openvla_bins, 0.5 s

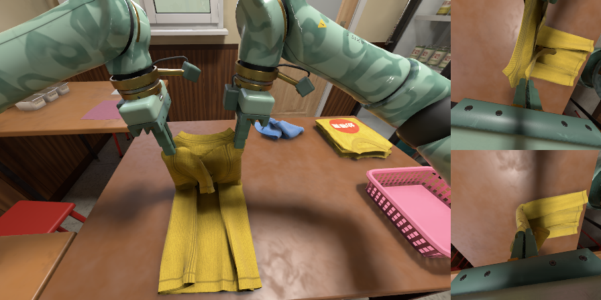R 29 -19 359, -14 76 63, 11 65 -76, 2. L -117 -5 351, 14 74 66, 11 65 -75, 4. Base. Head -6 40. Camera 392, 0 -77 -64

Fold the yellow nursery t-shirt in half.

132 171 105 124 128 129 0 131 171 106 122 128 128 15 128 128 128 128 128
